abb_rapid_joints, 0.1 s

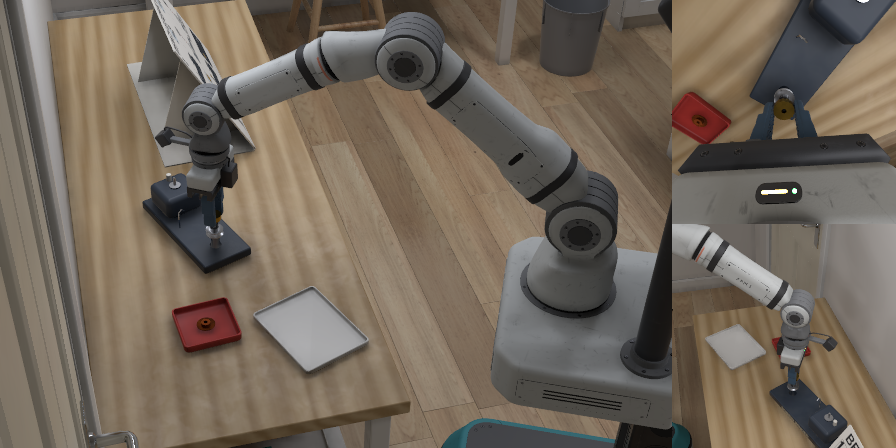R joints 0 43 78 0 59 4, 700 0 93, 1 0 -100, -8 -100 0, 26. Torso joints 437. Camera 166 1500 1356, 16 -76 -63, -98 -21 1
MoveAbsJ [0.1,43.1,77.8,0.2,58.7,4.2], vmax, fine, tool0;
g_MoveTo 26.3;
Set_torso [437.5];

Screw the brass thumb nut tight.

MoveAbsJ [0.1,43.0,78.0,0.4,58.4,34.5], vmax, fine, tool0;
g_MoveTo 16.4;
